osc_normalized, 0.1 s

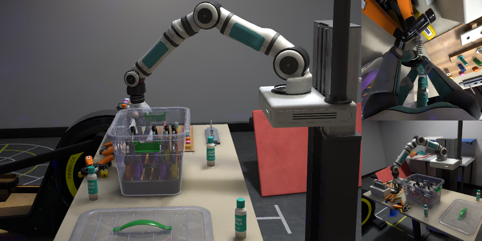R 637 -220 80, -7 -1 -100, -99 -14 7, 16, tips 0 -27 147, 6 -4 151, 7 8 148, -5 8 148, -5 -3 150. Base. Camera 449 1919 718, 1 -97 -26, -100 0 -3

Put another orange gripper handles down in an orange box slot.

[0.053, -0.010, 0.093, 0.000, 0.000, 0.000, 0.99, 0.000, 0.000, 0.000, 0.000, 0.000, 0.000, 0.000, 0.000, 0.000, 0.000, 0.000, 0.000, 0.000, 0.000, 0.000, 0.000, 0.000, 0.000]
